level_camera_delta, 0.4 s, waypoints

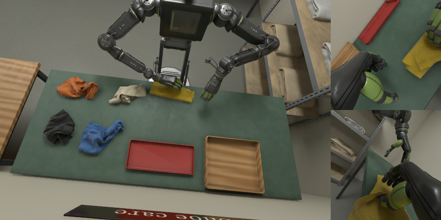R 161 967 526, 60 79 -13, 77 -61 -19, 32, tips 14 23 124, 22 70 126, 4 70 125, -13 70 122, -27 73 110. L 334 906 454, -1 100 0, 50 0 86, 73, tips 15 -3 124, 21 -91 125, 4 -91 125, -12 -92 122, -28 -93 108. Base. Camera 1005, 8 94 33, 100 -8 0

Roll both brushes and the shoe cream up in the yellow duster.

R518496492500500500499t500500500i500500500m500499500r500500500l500500500 L500500500500500500501t500500500m500501500r500500500l500500500 B500500500
